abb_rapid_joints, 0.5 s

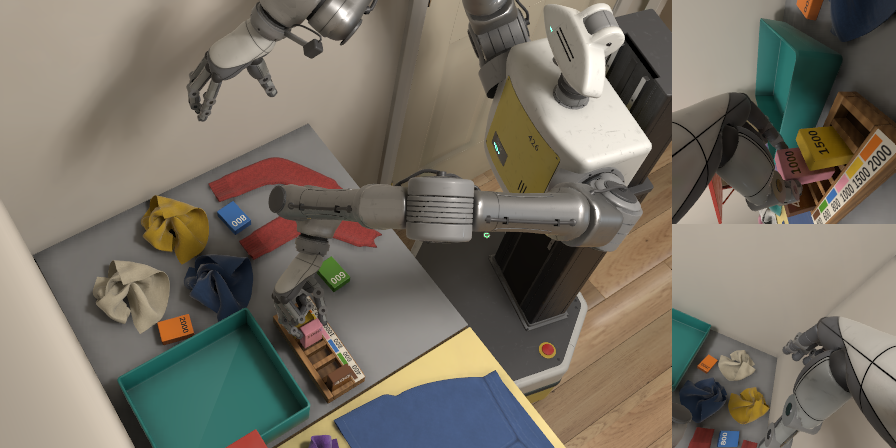R joints 154 40 -132 82 132 -56 48, 677 -82 484, 0 0 -100, 100 0 0, 104, tips 9 -10 133, 25 112 135, 7 113 135, -11 113 131. L joints 118 26 -126 87 -97 83 -104, 629 171 89, -17 70 -69, -97 -23 0, 23, tips 14 -22 134, 16 -73 135, 7 -49 68, -11 -47 60. Torso joints 580. Base. Camera 873 760 1504, -22 -47 -85, -94 34 6
T_ROB_R: MoveAbsJ [153.9,39.6,-132.0,81.7,132.5,-56.3,48.3], vmax, fine, tool0;
T_ROB_R: g_MoveTo 103.7;
T_ROB_R: Set_thumb [8.8,-10.0,133.1];
T_ROB_R: Set_index [24.9,112.2,134.9];
T_ROB_R: Set_middle [6.5,112.7,135.3];
T_ROB_R: Set_ring [-11.4,113.1,131.3];
T_ROB_L: MoveAbsJ [117.9,26.0,-126.3,87.3,-97.4,83.1,-104.1], vmax, fine, tool0;
T_ROB_L: g_MoveTo 22.8;
T_ROB_L: Set_thumb [13.9,-22.2,133.7];
T_ROB_L: Set_index [16.2,-73.4,135.2];
T_ROB_L: Set_middle [7.1,-48.8,67.5];
T_ROB_L: Set_ring [-10.8,-46.8,60.4];
Set_torso [580.2];
Set_base [0.0,0.0,0.0];

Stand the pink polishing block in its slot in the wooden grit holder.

T_ROB_L: MoveAbsJ [117.1,24.7,-127.5,86.9,-97.3,81.8,-102.9], vmax, fine, tool0;
T_ROB_L: g_MoveTo 7.7;
T_ROB_L: Set_thumb [13.5,-37.2,130.7];
T_ROB_L: Set_index [18.3,-59.4,132.2];
T_ROB_L: Set_middle [7.2,-48.0,67.7];
T_ROB_L: Set_ring [-10.8,-46.9,60.4];
Set_base [-0.1,0.0,0.0];
